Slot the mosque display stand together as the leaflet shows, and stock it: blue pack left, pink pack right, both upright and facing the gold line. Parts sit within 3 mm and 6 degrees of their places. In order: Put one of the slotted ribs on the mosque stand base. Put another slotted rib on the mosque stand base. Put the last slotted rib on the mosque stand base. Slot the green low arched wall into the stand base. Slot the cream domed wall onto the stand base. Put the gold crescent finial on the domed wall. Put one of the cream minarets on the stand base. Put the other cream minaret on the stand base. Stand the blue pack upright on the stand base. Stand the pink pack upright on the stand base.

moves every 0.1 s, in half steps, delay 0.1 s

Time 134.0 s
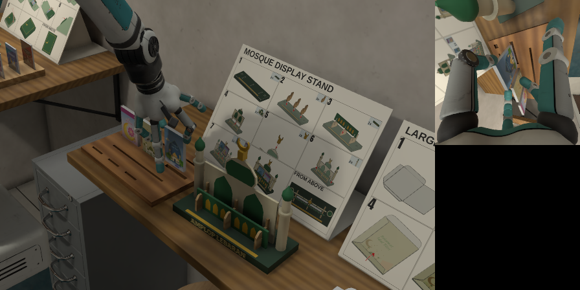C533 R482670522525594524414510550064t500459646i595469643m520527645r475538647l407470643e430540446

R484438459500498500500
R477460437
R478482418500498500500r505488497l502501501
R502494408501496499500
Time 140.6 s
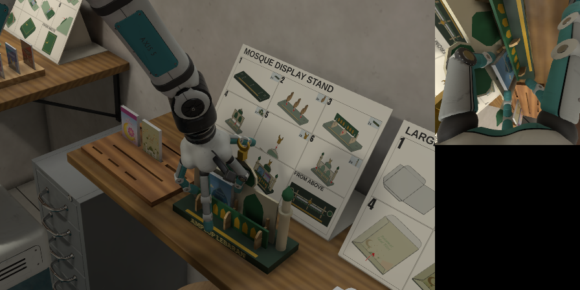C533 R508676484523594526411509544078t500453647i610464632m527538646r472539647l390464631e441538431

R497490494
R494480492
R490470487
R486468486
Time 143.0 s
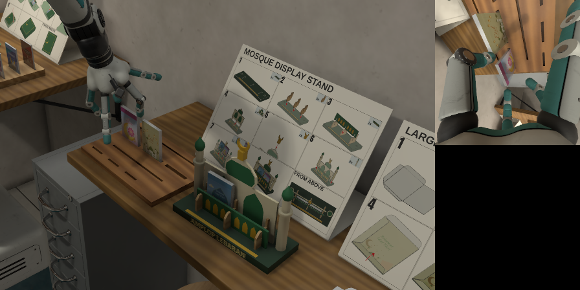C533 R451674553525594523414511549078t500453647i613463629m528538647r472539647l389464630e419548463

R497498514
hold
hold
R500498497
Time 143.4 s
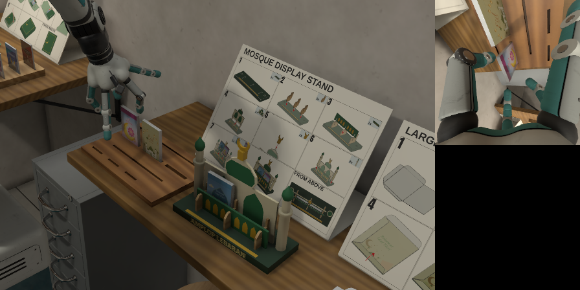C533 R451674556525594523414511549078t500453647i613463629m528538647r472539647l389464630e419549464

R500500497
R500510497
R500520497
R501524499500502500500
R501522499
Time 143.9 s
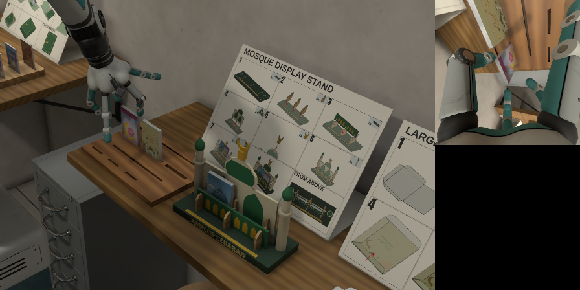C533 R451676556525594523414511549078t500453647i613463629m528538647r472539647l389464630e420550466

R500512497
R500502497
hold
R500498497501500501500t500502500m499499500r502498499
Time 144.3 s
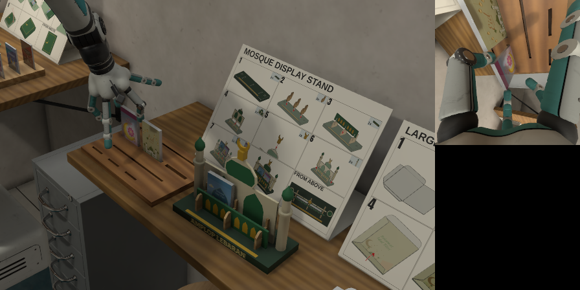C533 R451680556525594523414511550078t500453647i613463629m528538647r472539647l389464630e420551467

Rt500505500m497496500r503495499
Rt500505500
R500496497t500501500m497496500r500499500
Rt500499500m497496500
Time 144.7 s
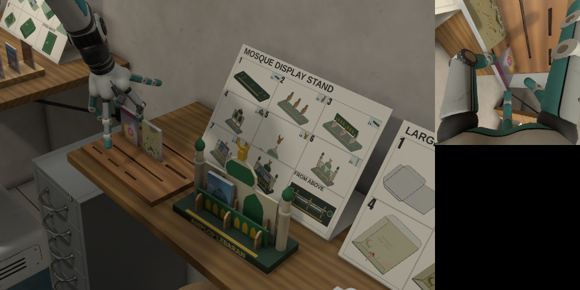C533 R451680556525594523414510550072t500456647i613463629m525535647r474537647l389464630e420551467

Rt500503499m499499500r501498500
Rt500507498i498501501m498498499r503496499l501500500
Rt500511497i495502504m497496498r505493498l504501503
Ri494502505r505492498l506502505
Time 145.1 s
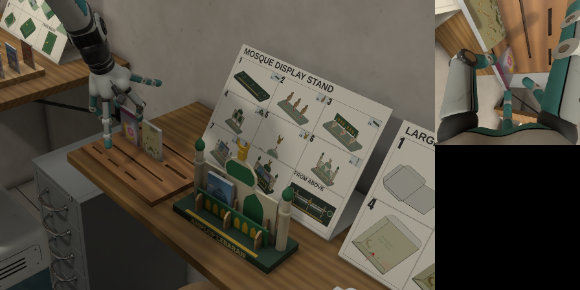C533 R451679556525594523414510550068t500458646i610464632m522531646r474537647l392465634e420551467

Ri494502505m498496499r505490498l505502504
Ri494502505l503501503
Ri494502505l502501501
Ri494502504
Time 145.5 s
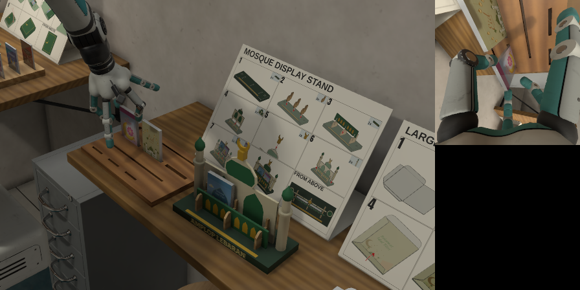C533 R451679556525594523414510550065t500459646i604466637m520527645r475538647l399467639e420551467

R500496497i494502504l502501501
R500486497i494502504l505502503
R500470497i493502504l506502504
R500446497
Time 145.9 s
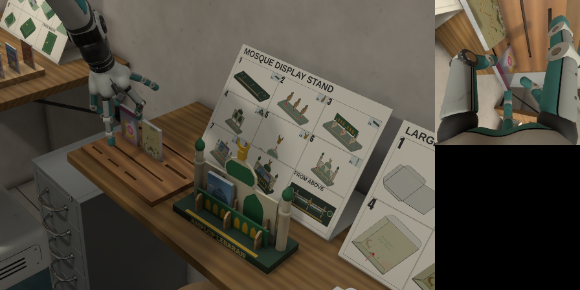C533 R451678556525594523414510550064t500459646i597469642m520527645r475538647l403469641e420551467

R500428497
R500418497i497501501r504489497
R501416493
R504422482t500507499i497501501
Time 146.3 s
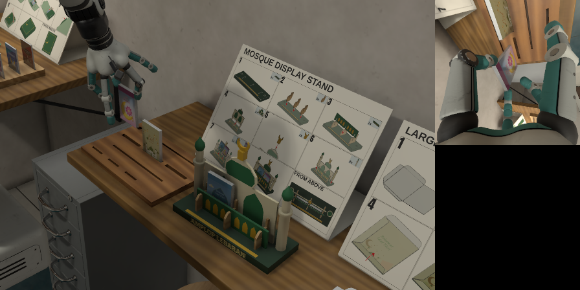C533 R451662556525594524414510550064t500459646i591470644m520527645r475538647l406470644e419545460

R506432465
R511456439500498500500
R520478419
R529492409
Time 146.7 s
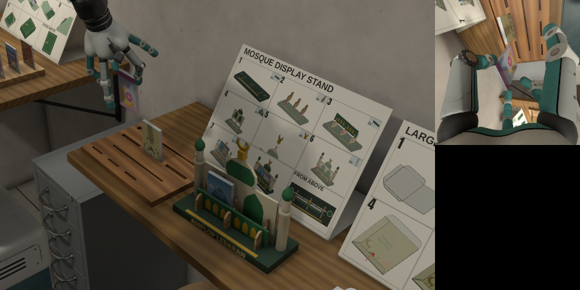C533 R454650543524594524414510549064t500458647i589471645m520527645r475537647l406470644e417536444

R538496406501498499500
R548498407
R553500410
R556502413500498500500
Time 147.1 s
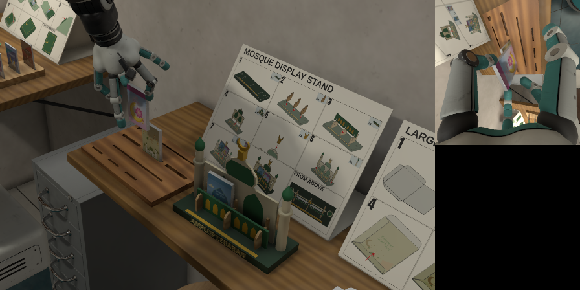C533 R464650524525594525413510548064t500458647i589471645m520527645r475537646l406470644e417532431

R558500414
R558498414
R559500412
R560500414501498499500
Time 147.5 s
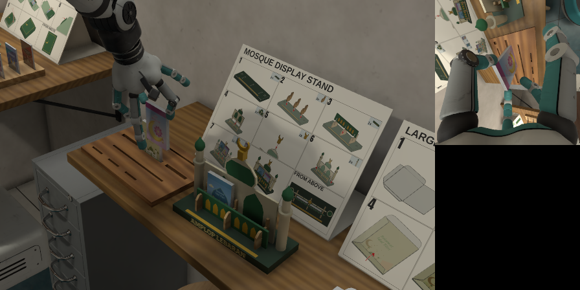C533 R475650507524593526412509547064t500458647i589471645m520527645r475537646l406470644e417530423

R559500415
R559500415
R560500414
R562500415500498500500
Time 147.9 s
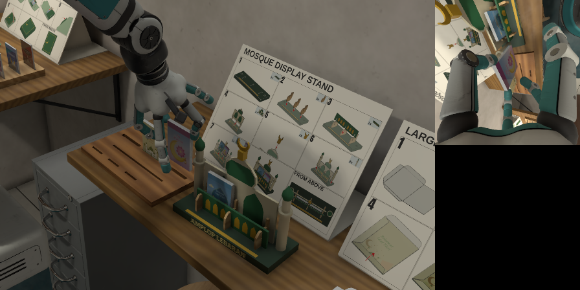C533 R490651487524593527412509547064t500458647i589471645m520527645r475537646l406470644e416529416

R565500418
R569500422500498497500
R572502428
R574504440
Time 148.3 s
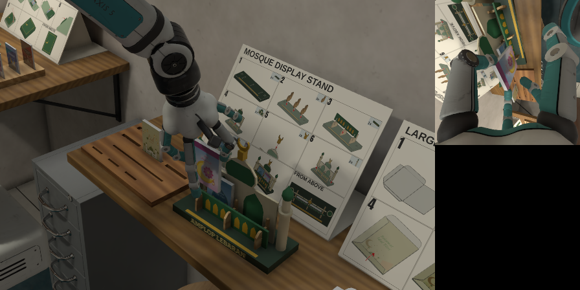C533 R503651472524593529411509545064t500458647i589471645m520527645r475537646l406470644e418529415

R573508456500498500500
R555520472
R534532485
R520538500500502497500
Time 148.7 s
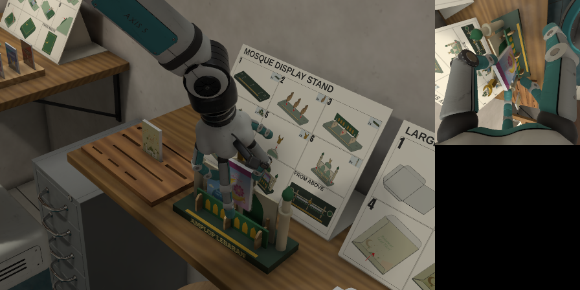C533 R517655463523593529411508544064t500458647i589471645m520527645r475537646l406470644e428531417

R517542511501502496500
R514534517504500496500
R512522514504500496500
R507508507
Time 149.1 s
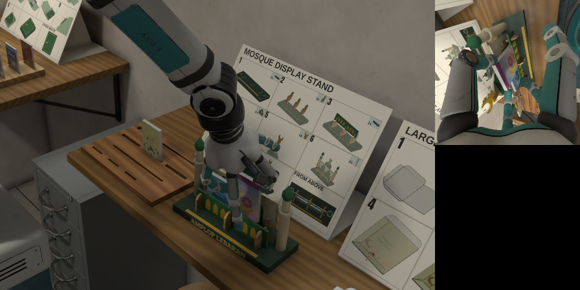C533 R521663466526592531411510545064t500458647i589471645m520527645r475537646l406470644e437534421

R501500501
Rt500508498r503489498
hold
hold
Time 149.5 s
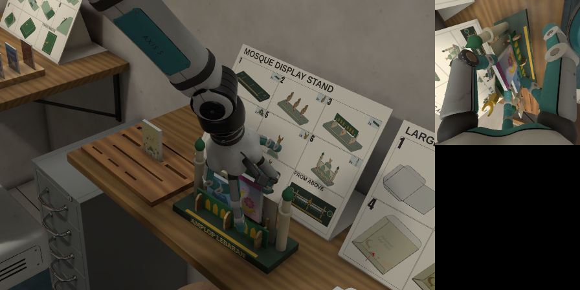C533 R521663467526591531411510545065t500458647i589471645m520527645r474537647l406470644e438535421

R499500501503500497500
R497502503503500494500
R500502503
R504502504
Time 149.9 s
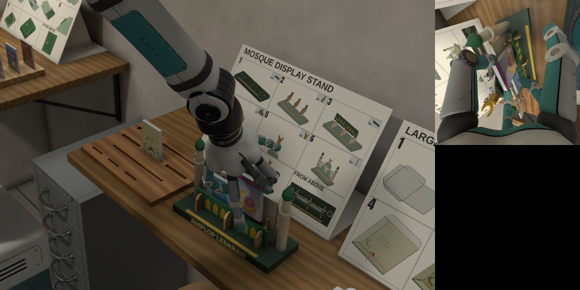C533 R521664468529590532412512545065t500458647i589471645m520527645r474537647l406470644e438535421

R504504504
R503506503
R500508500
R500510497
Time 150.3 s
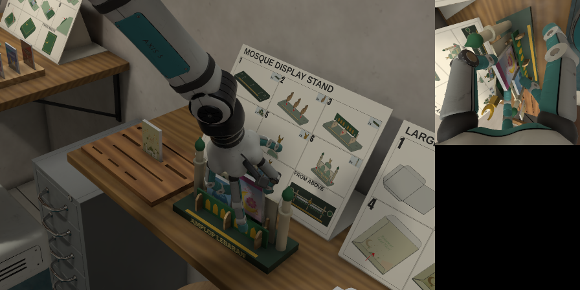C533 R522666469528591532411512545065t500458647i589471645m520527645r474537647l406470644e439535422

R500510497
R500510500r505490497
hold
R499500499
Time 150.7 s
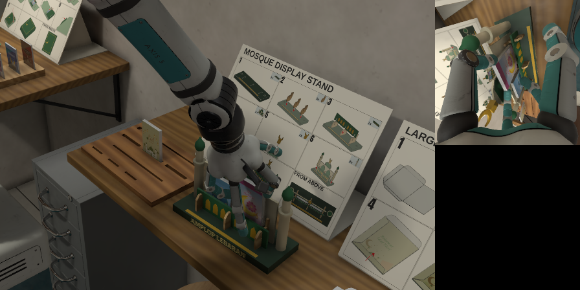C533 R523668469528590532412512545065t500458647i589471645m520527645r474537647l406470644e441536423

hold
hold
R501504496500500503500
R506510494500498506500
R508514494500498508500
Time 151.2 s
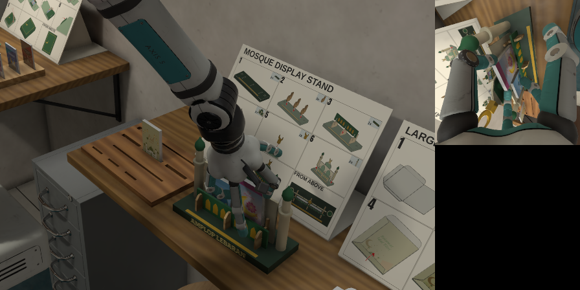C533 R523669469528591532411511545065t500458647i589471645m520527645r474537647l406470644e442536423

R507518496500500511500
R506520497500500508500
R501522499499500504500
R501518501497500503500
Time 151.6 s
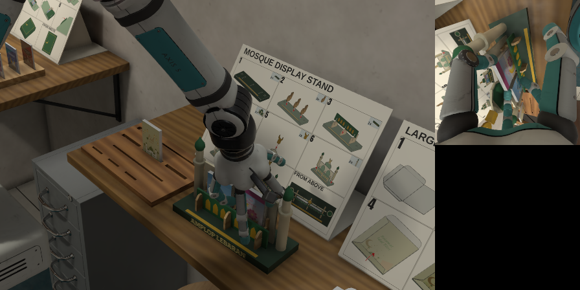C533 R524673468521593532410505544065t500458647i589471645m520527645r474537647l406470644e448540424

R501512501
R500504500497500500500
R500500497t500506498r504492498
R500498497500500500500t500502500r501497500
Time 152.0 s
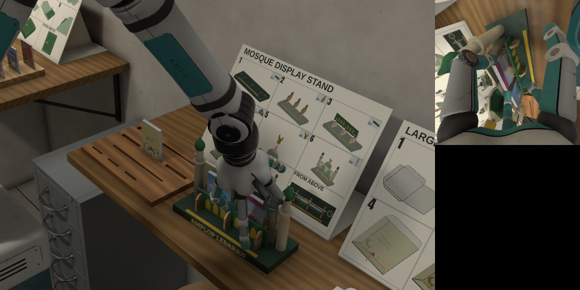C533 R525676468520593530410505544065t500458647i589471645m520527645r474537647l406470644e450541425

Rt500499500r499500500
R500498497m501501500r499500500
R501498496t500499500r499500500
Rm501502500r500501500
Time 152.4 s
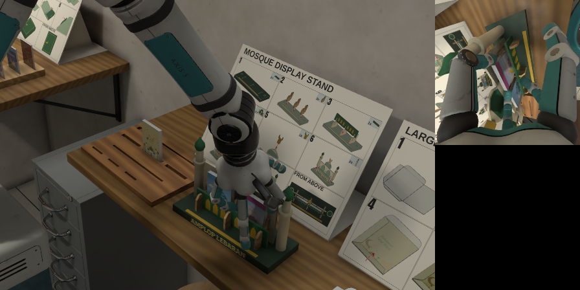C533 R525676468520593530410505544067t500456647i589471645m520527645r473538647l406470644e450541425

R500498497503500500500t500498500m502502500r499501500
R500496497509500503500r499501500
R499494499511502505500
R500494500510502504500
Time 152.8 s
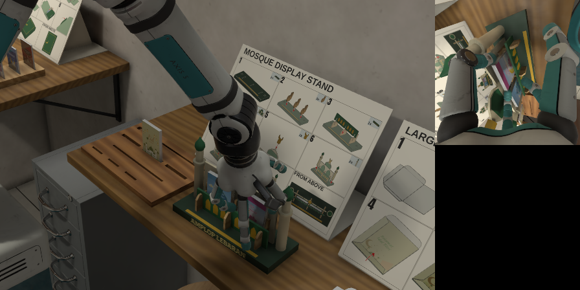C533 R525676468519593532410503544071t500455647i589471645m522529645r472540647l406470644e450541424

hold
Ri504499498m501502501l497499498
Ri514496492m503505502r500499500l490497493
Ri516495491m503506502r501498500l489496493
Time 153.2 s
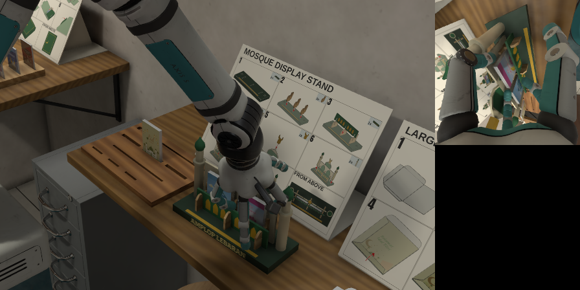C533 R525675468517592536411499545072t500454647i590471645m523530645r472540647l406470643e451541424

Ri515495490m503505501l488496491
Ri511496492r501498500l490497492
R497496500500500503500l493498494
R494494500
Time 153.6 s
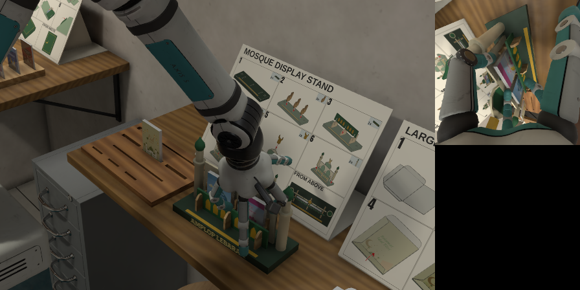C533 R525675468517592536411499545075t500454647i609465633m526536647r473538647l391465633e451541424

R496496502500500503500i502499498l498499498
R496496502502500504500
R496498502l499499499
R493498502i501500499
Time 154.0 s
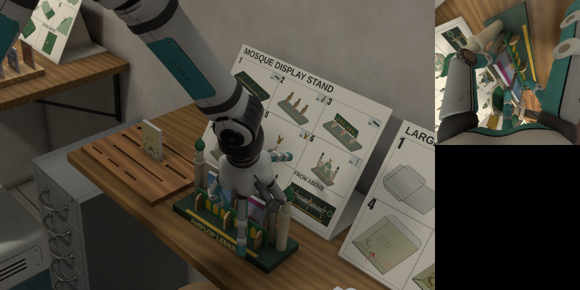C533 R524674469515592537411496545075t500454647i612464630m526536647r473537647l388464630e451541424

R494498503l499500499
R496498502
hold
hold
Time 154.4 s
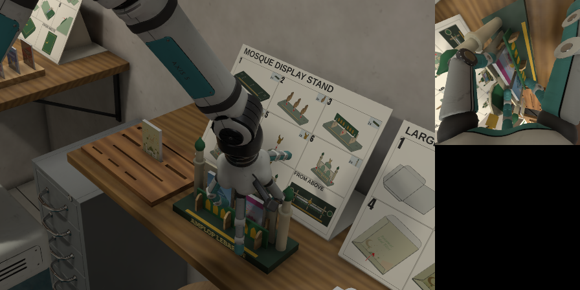C533 R524674470514592537411496545075t500454647i612464630m527536647r473537647l388463629e450541424

R499494499
R500488497
R498482496
R497478494
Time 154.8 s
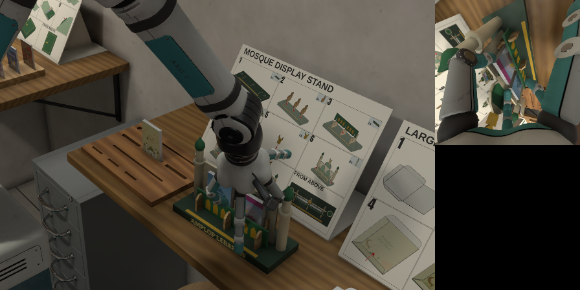C533 R523673469514592537411496545075t500454647i612464629m527536647r473537647l387463629e449540423

R497484494
hold
hold
R497490497
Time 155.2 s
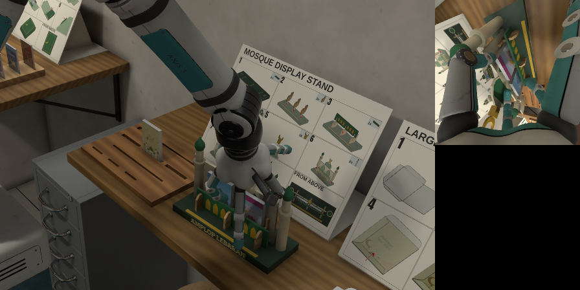C533 R523671469514592537411496545075t500454647i612464629m527536647r473537647l387463629e448539423

R494480494
R490470487
R486466483
R485468481
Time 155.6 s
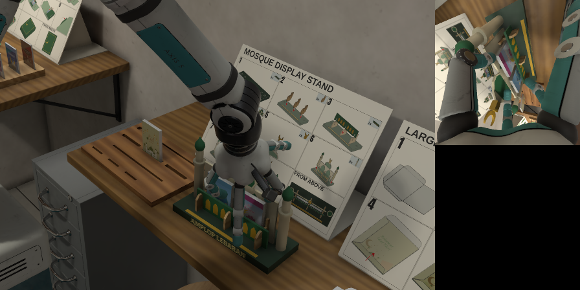C533 R522667468514592537411496545075t500454647i612464629m527536647r473537647l387463629e445537421

R484470476
R477460464
R468448450
R459436439
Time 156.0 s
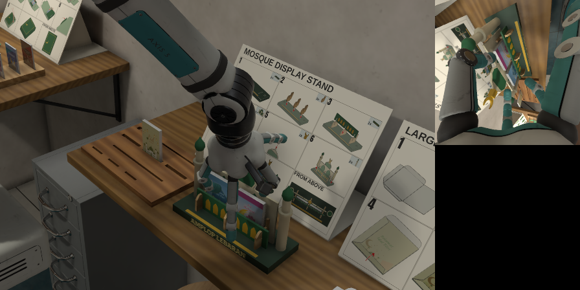C533 R518660462515592537411496545075t500454647i612464629m527536647r473537647l387463629e436534418

R458432434
R459436439499498501500
R465446447
R475460460
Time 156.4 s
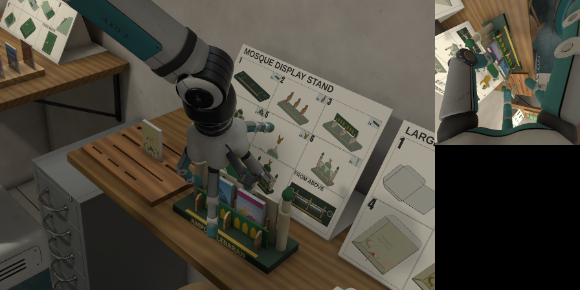C533 R509644447515592537411496545075t500454647i612464629m527536647r473537647l387463629e415529410

R485474475
R493488487
R498496496
hold
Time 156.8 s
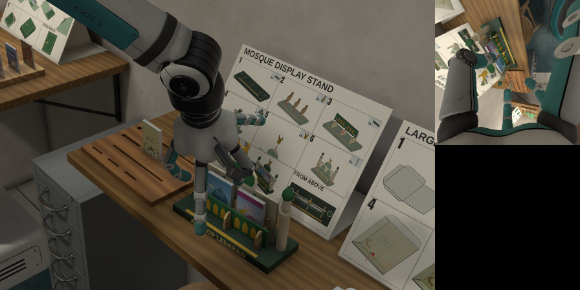C533 R505639443514592537410496544075t500454647i612464629m527536647r473537647l387463629e410529410

hold
hold
hold
hold
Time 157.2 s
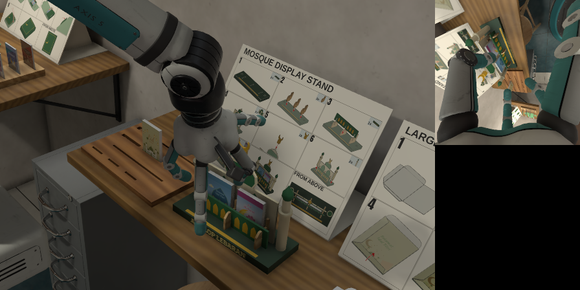C533 R506639443514592536410496544075t500454647i612464629m527536647r473537647l387463629e411529410

hold
hold
hold
hold
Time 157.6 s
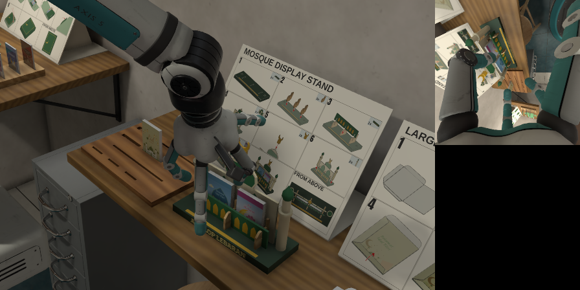C533 R506639443514592536410496544075t500454647i612464629m527536647r473537647l387463629e411529410

hold
hold
hold
hold
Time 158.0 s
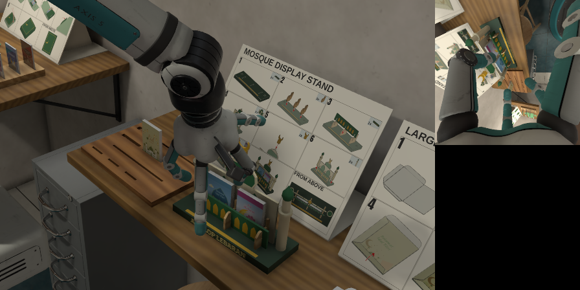C533 R506639443514592536410496544075t500454647i612464629m527536647r473537647l387463629e411529410

done
